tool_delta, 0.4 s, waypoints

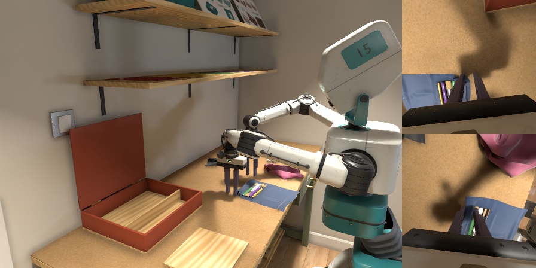R 245 540 1334, 3 100 -2, 87 -4 -50, 27. L 136 578 1213, 2 100 -2, -87 3 50, 27. Base. Camera 596, 0 25 97, 100 1 0

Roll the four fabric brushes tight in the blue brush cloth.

R500471512501500500500 L498500500 B500500500
